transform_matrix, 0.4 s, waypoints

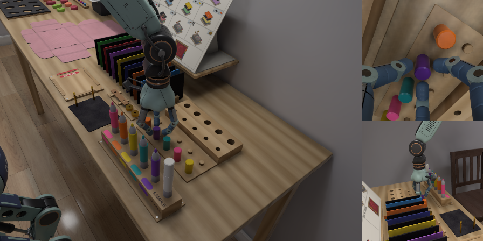R 439 -148 39, -1 0 -100, 100 6 -1, 30, tips 0 -22 147, 20 12 146, -20 12 147. Base. Camera 149 -650 559, 45 62 -64, 83 -55 6
matrix: -0.061 0.998 -0.006 0.439 0.998 0.061 -0.003 -0.148 -0.003 -0.006 -1.000 0.039; gripper: 0.030; thumb: 0.000 -0.022 0.147; index: 0.020 0.012 0.146; middle: -0.020 0.012 0.147
base: 0.000 0.000 0.000

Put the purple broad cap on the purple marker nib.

matrix: -0.061 0.998 -0.006 0.439 0.998 0.061 -0.003 -0.148 -0.003 -0.006 -1.000 0.033; gripper: 0.003; thumb: 0.000 -0.012 0.147; index: 0.013 0.008 0.146; middle: -0.012 0.008 0.147
